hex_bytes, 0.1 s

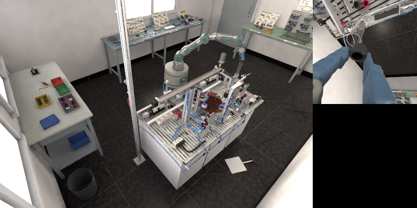R 1040 1025 1935, 40 91 -1, 1 0 100, 39. Base. Camera 2240, 0 68 73, 100 0 0

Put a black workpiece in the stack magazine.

8207AF8517FF7F57FFA82800800800
